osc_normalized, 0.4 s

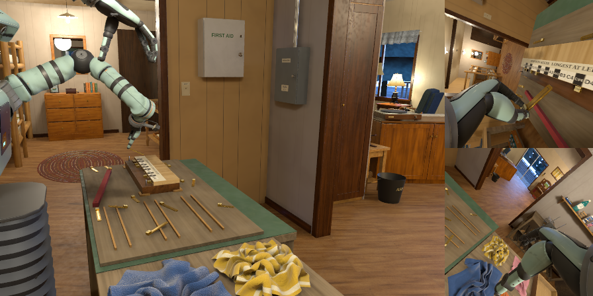R 379 -413 520, 0 0 -100, 100 0 0, 81, tips 13 -10 103, 18 89 104, 3 90 105. L 477 263 184, -41 8 -91, -21 -98 1, 1, tips 13 -30 105, 13 -51 106, 5 -37 57. Base. Camera 258 -1178 506, 39 89 -23, 92 -40 1

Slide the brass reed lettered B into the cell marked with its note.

[0.003, 0.002, 0.000, 0.000, 0.000, 0.000, -1.00, 0.000, 0.000, 0.000, 0.000, 0.000, 0.000, 0.000, 0.000, 0.000, -0.109, 0.122, -0.538, 0.016, 0.062, 0.263, 1.00, 0.000, 0.000, 0.000, 0.000, 0.000, 0.000, 0.000, 0.000, 0.000, 0.000, 0.000, 0.000]
